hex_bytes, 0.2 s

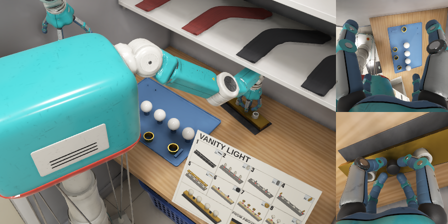R 377 1103 1054, 1 100 -2, 47 2 88, 29, tips 0 -21 123, 21 0 122, 0 22 123, -21 0 123. L -311 647 942, 0 93 37, 4 -37 93, 126, tips 0 73 123, 73 0 123, 0 -73 123, -73 0 123. Base. Camera 1157, 1 73 68, 100 -2 0

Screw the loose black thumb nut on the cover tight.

8028017FB7EB80131AC57800800800800800800800800800800800800800800800800800800000800800800800800800800800800800800800800800800
